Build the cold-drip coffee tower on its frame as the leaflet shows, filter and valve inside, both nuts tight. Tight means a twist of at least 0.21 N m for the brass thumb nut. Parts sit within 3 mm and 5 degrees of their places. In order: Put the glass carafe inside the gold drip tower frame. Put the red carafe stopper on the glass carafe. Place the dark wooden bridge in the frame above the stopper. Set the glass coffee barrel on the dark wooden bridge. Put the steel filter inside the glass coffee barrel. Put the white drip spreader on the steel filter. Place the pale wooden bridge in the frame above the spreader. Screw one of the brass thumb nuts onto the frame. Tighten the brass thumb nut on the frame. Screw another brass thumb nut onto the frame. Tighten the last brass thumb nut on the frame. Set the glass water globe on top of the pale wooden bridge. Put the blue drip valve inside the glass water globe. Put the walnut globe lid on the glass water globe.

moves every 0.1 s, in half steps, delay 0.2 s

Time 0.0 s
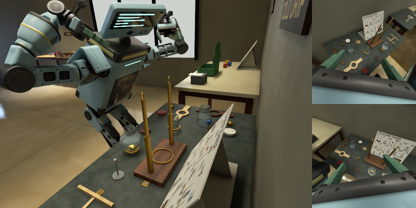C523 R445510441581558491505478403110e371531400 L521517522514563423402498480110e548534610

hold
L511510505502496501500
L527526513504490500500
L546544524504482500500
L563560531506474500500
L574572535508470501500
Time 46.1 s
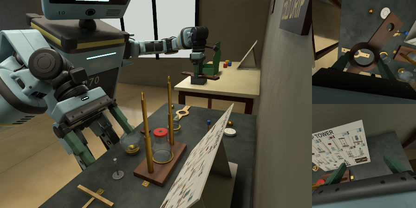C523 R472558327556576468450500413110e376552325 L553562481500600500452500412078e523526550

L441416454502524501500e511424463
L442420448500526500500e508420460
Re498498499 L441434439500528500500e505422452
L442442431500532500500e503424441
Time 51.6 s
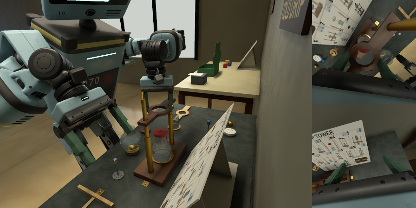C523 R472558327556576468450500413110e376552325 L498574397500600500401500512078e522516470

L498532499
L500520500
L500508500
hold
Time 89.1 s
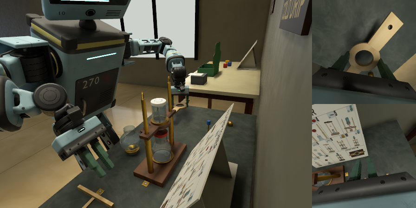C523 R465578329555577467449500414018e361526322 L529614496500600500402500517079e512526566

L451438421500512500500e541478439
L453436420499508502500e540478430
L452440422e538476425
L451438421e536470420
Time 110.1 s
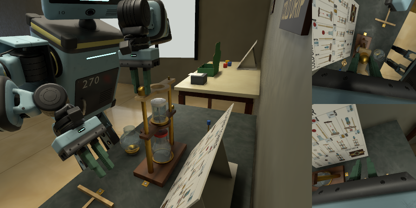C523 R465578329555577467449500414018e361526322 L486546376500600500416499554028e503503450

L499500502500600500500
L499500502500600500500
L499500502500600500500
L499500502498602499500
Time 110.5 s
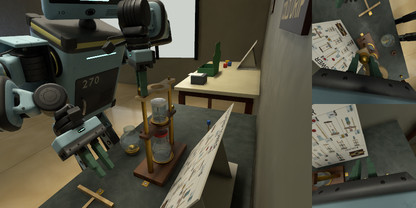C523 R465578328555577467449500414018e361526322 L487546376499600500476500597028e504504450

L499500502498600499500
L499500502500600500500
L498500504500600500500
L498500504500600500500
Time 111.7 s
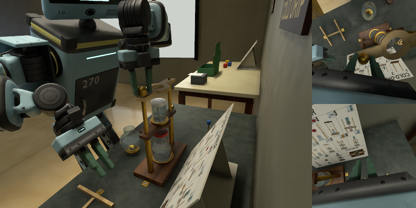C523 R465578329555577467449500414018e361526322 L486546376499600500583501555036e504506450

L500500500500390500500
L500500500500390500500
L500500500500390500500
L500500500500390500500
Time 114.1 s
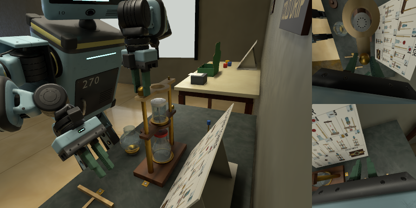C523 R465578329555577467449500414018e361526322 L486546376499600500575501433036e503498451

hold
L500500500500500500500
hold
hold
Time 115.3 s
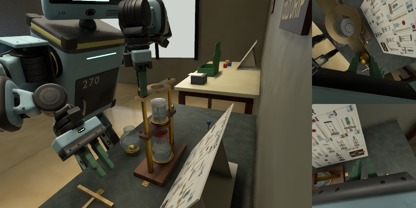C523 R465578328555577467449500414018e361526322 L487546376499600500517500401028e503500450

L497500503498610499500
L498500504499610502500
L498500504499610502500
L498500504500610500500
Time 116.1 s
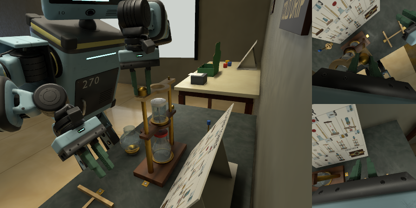C523 R465578328555577467449500414018e361526322 L486546375499600500400499491028e503504450

L500500504500610500500
L500500504500610500500
L502500505500610500500
L503500503500612500500e501496503
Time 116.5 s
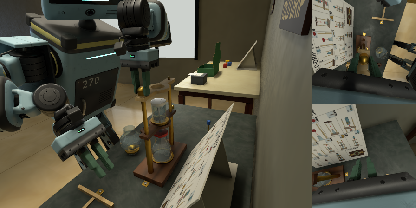C523 R465578328555577467449500414018e361526322 L486546375499600500426499568028e504505449

L503500503500610500500e500488504
L503500503500610500500
L503500503498610499500
L502500501498608499500
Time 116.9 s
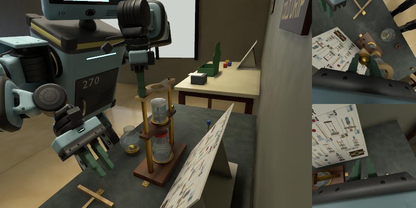C523 R465578328555577467449500414018e361526322 L486546376499600501500499600028e503505449

L502500501500608500500
L502500501500610500500
L502500501498610499500
L502500501497594501510
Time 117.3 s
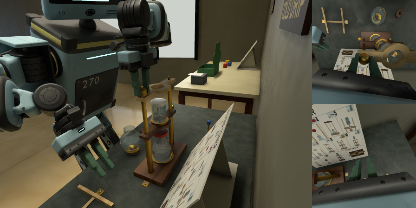C523 R465578329555577467449500414018e361526322 L486546376499600501573500568028e504506449

L502500501500518500508
L500500500502436501500
L498500499502398501500
L498500499500392500500
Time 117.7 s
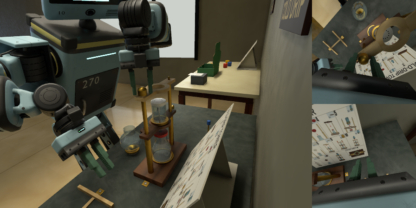C523 R465578329555577467449500414018e361526322 L487546376499600500598501521038e504507449

L500500500500390500500
L500500500502390501500
L500500500502390501500
L500500500501390498500
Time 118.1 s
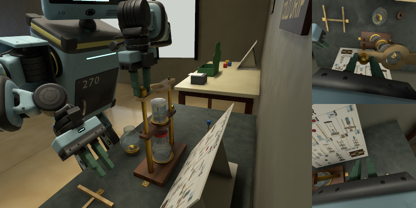C523 R465578329555577467449500414018e361526322 L486546376499600500554500584036e504506449

L500500500501390498500
L500500500500390500500
L500500500502390501500
L500500500502390501500
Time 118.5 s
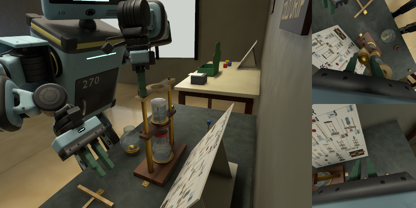C523 R465578329555577467449500414018e361526322 L486546376499600501475499597036e503504449

L500500500500390500500e500484504
L499500502500390500500
L499500502500390500500
L500500500500390500500
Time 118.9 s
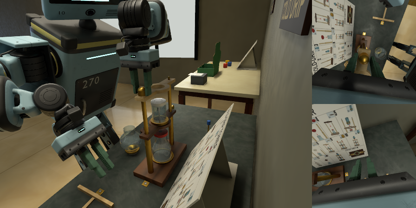C523 R465578328555577467449500414018e361526322 L486546376499600501412498547036e503502450

L501500498502390501500
L500500500502392501500
L500500500503390499500
L500500500503390499500
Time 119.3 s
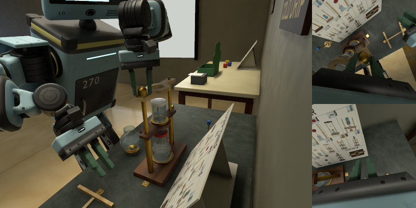C523 R465578329555577467449500414018e361526322 L486546376498600500406498467036e503500451

L500500500500390500500e500494500
L500500500500390500500
L500500500500390500500e502502501
L500502500502390501500
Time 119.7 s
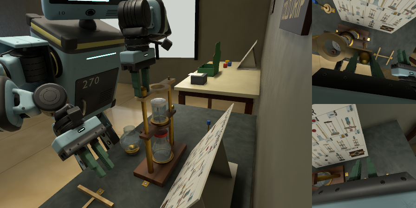C523 R465578329555577467449500414018e361526322 L486546376499600500461500408036e503498451

L500500500502392501500e500500500
L500498500503394499500
L500502500502394501500e500502500
L500502500500396500500
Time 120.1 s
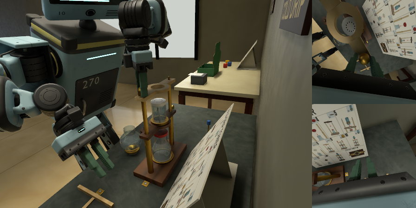C523 R465578328555576467449500414018e361526322 L486546376499600500541501409036e503498451

L500498500500432500500
hold
hold
L500502500500500500500
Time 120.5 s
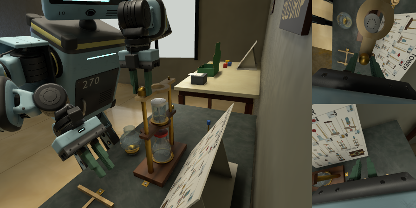C523 R465578329555576467449500414018e361526322 L486546376499600500590501456036e503497451

hold
hold
L500500500500546500488
L500500500500592500500
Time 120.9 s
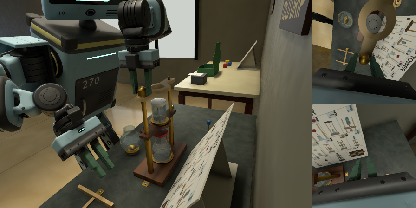C523 R465578329555577467449500414018e361526322 L486547376499600500591501458036e503497451

L498500499500610500500
L497500501498610499500
L497500501498610499500
L497500501498610499500
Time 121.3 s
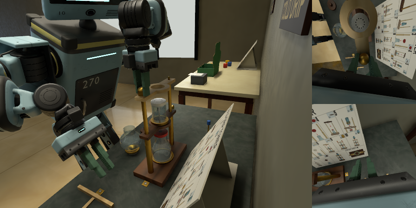C523 R465578328555577467449500414018e361526322 L487547376499600500556501417028e503499451

L497500501500610500500
L497500501500610500500
L497500503498610499500
L497500503497610501500
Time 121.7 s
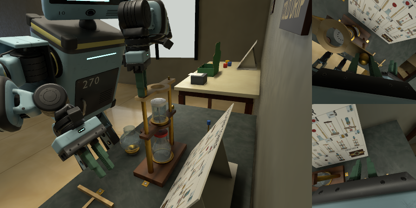C523 R465578328555577467449500414018e361526322 L487547376499600500477500403028e503501450

L498500504499612502500
L498500504500612500500
L498500504500610500500
L498500504500610500500
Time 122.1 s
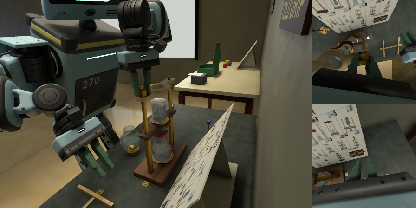C523 R465578328555577467449500414018e361526322 L486547375499600500412499452028e504503450

L500500504500610500500
L500500504500610500500
L500500504500610500500
L500500504498610499500
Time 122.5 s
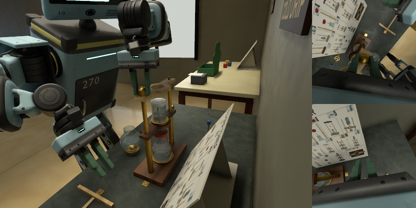C523 R465578328555577467449500414018e361526322 L486547375499600500405499532028e504505450

L502500505498610499500
L503500503500610500500
L503500503500608500500
L503500503498610499500e502490505
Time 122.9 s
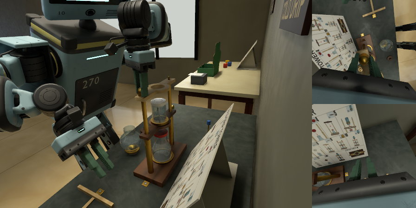C523 R465578328555577467449500414018e361526322 L486547375498600500460500592028e504506449

L503500503498610499500
L504500502498610499500
L502500501498610499500
L502500501498608499500
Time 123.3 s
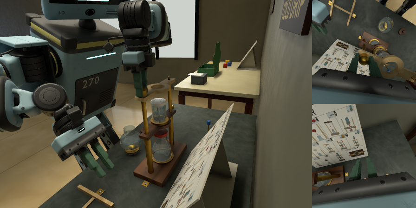C523 R465578328555577467449500414018e361526322 L486547376498600500540500592028e504506450

L502500501498610499500
L502498501498596499510
L502498501500518500508
L500500500500436500500
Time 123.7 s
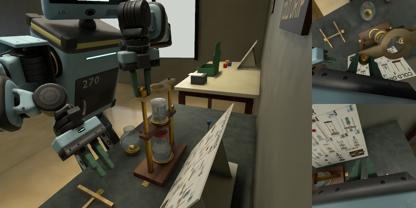C523 R465578329555577467449500414018e361526322 L486547376499600501595501533028e504507449

L498502499500398500500
L500500500502390501500
L500500500502390501500
L500500500500390500500
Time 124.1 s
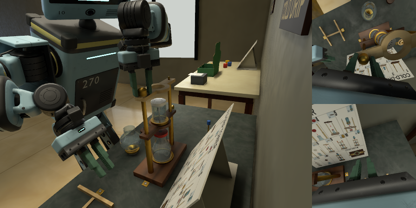C523 R465578329555577467449500414018e361526322 L486547376499600500583501555036e504507449

L500500500500390500500
L500500500502390501500e498484504
L500500500502390501500
L500498500500390500500
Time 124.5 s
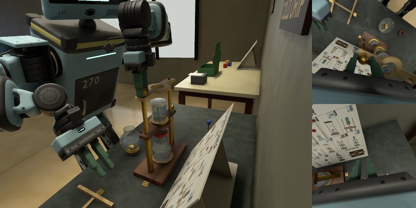C523 R465578329555577467449500414018e361526322 L486547376499600500516500599036e504506450

L500498500500390500500
L500500500502392501500
L500502500502390501500
L498500499500390500500
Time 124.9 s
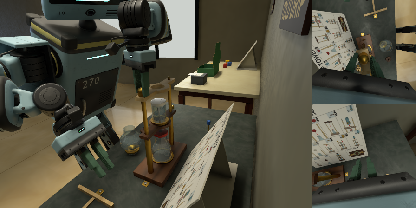C523 R465578329555577467449500414018e361526322 L486547376499600500438499578036e504503450

L500500500500390500500
L502500501500390500500
L500500500502390501500
L500500500502390501500
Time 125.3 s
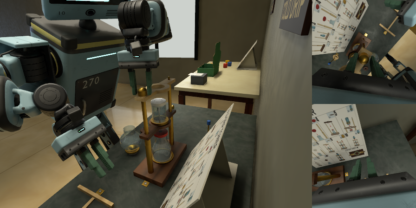C523 R465578329555577467449500414018e361526322 L486547376499600500400499507036e504501451

L500500500502390501500
L500500500500390500500
L500500500500392500500
L500500500502394501500e498498499
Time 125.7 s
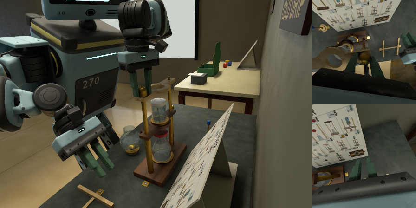C523 R465578329555577467449500414018e361526322 L486547376499600500427499431036e503499451

L500498500502394501500
L500500500502392501500e499502497
L500500500502390501500e501506498
L500502500502390501500
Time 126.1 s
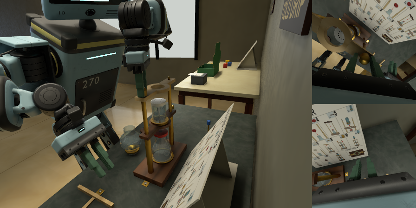C523 R465578329555577467449500414018e361526322 L486547376499600500499500400036e503497451

L500500500500390500500e501500498
L500500500500394500500
L500500500502432501500
L500500500502474501500
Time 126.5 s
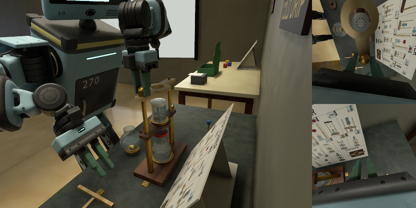C523 R465578329555577467449500414018e361526322 L486547376499600500573501432036e503498451

hold
L500500500
L500500500500506500483
L500500500500540500500
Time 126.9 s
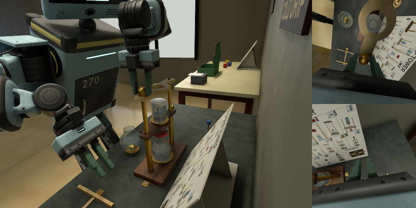C523 R465578329555577467449500414018e361526322 L486547376499600500591501458036e502497451

L500500500498578499500
L500500500498596499500
L497500501500602500500
L497500501500602500500
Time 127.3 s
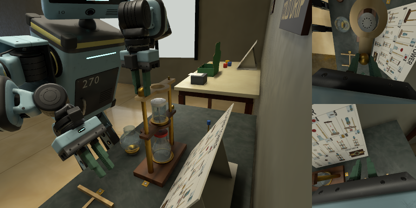C523 R465578329555577467449500414018e361526322 L486547376499600500574501433028e503498451

L497500501497602501500
L497500501497602501500
L497500501498600499500
L497500501498602499500
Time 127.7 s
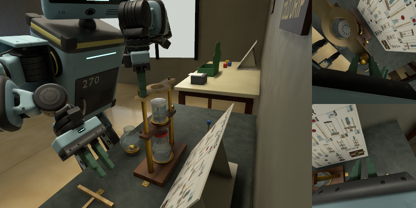C523 R465578328555577467449500414018e361526322 L487547376499600500507501400028e503501450

L498500504497602501500
L498500504499602502500
L498500504499602502500
L498500504499602502500
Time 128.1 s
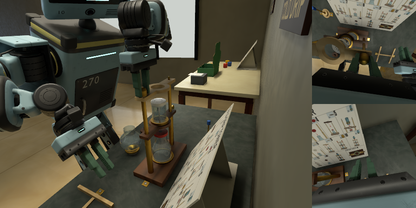C523 R465578328555577467449500414018e361526322 L487547375499600500436500423028e503502450

L498500504499600502500
L498500504499602502500
L500500504499602502500
L500500504499602502500
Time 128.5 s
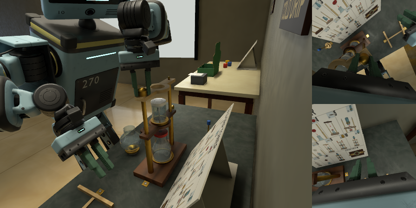C523 R465578328555577467449500414018e361526322 L486547375499600501401499488028e503504449

L500500504499602502500
L500500504500600500500
L502500505500602500500
L503500503500602500500
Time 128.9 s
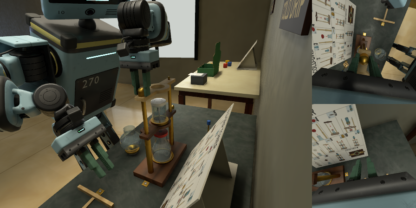C523 R465578328555577467449500414018e361526322 L486547375499600500420499561028e504505449

L503500503500600500500
L503500503498584499500
L503500503498570499500
L503500503500562500500e502490505
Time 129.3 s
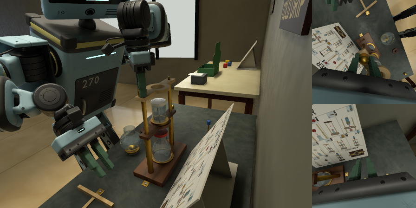C523 R465578328555577467449500414018e361526322 L486547376499600501485499599028e503506449

L501500503500562500500
L502500501500562500500
L502500501500562500500
L501500503500564500500
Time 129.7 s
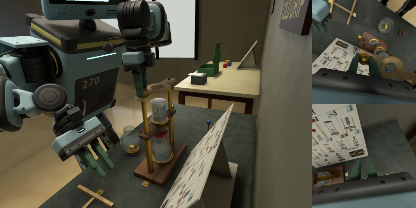C523 R465578329555577467449500414018e361526322 L486547376499600501533500594027e504506449

L501500503498564499500
L501500503498564499500
L502500501500560500500
L502500501499540502500
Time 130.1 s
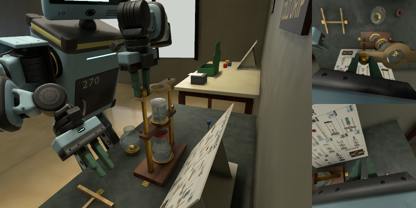C523 R465578328555577467449500414018e361526322 L486547376499600500571500570029e504506449

hold
hold
L501500503501502498523
hold
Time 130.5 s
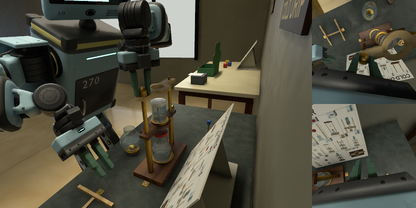C523 R465578328555577467449500414018e361526322 L486547376499600500588501547028e504507449

hold
L500500500
L500500500500496500500
L500494500500460500500
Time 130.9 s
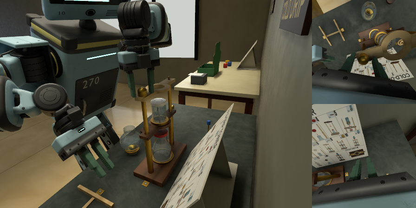C523 R465578329555577467449500414018e361526322 L486547376499600500588500547051e504507449

L500486500502418501500
L498482499502398501500
L498482499500394500500e495476502
L500482500500392500500
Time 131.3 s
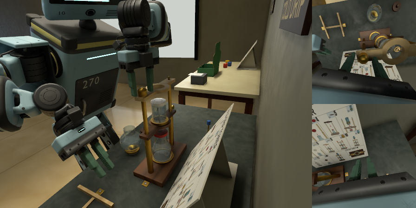C523 R465578329555577467449500414018e361526322 L486546376499600501570500571051e504506449

L502480501502392501500e496490500
Re500504500 L500484500501404503500e499516493
L500490500500442500500e502520496
Le501508498
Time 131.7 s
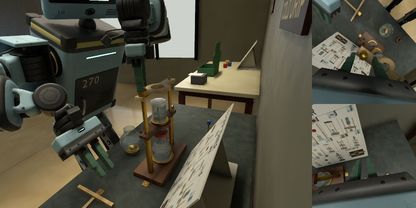C523 R465578329555577467449500414018e361526322 L486542376499600501497499600051e502502449

hold
hold
hold
R500494500 L500494500
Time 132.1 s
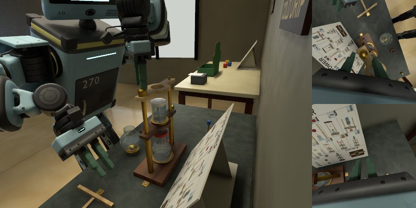C523 R465578329555577467449500414018e361526322 L486540376499600501472499596051e503504449

R501476498498500499500e497496503 L498478499498500499500e494474504
R501456498e493490506 L497458501499500497500e487454505
R500446500499500497500e492484508 L499444502499500497500e480442507
R502448501e494484508 L498450499e481448505
R501460498e496486509 L500460500e481456505
